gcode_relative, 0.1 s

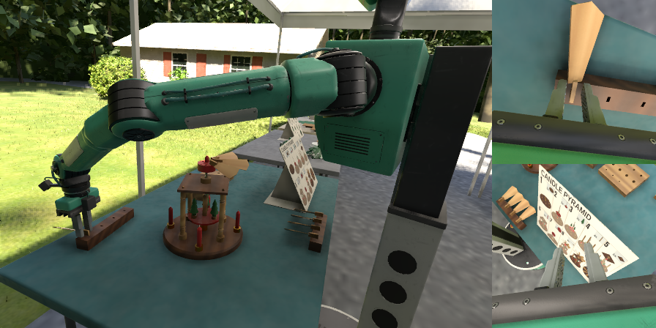R 362 -486 427, 20 59 -78, 95 -32 1, 28. L 672 516 48, -5 -3 -100, 40 -92 1, 22. Base. Camera -106 807 515, 55 -78 -30, -80 -59 8

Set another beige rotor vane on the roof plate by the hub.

T2 G91 G1 X0.0 Y0.0 Z0.0 A0.0 B0.0 C0.0 S0.0
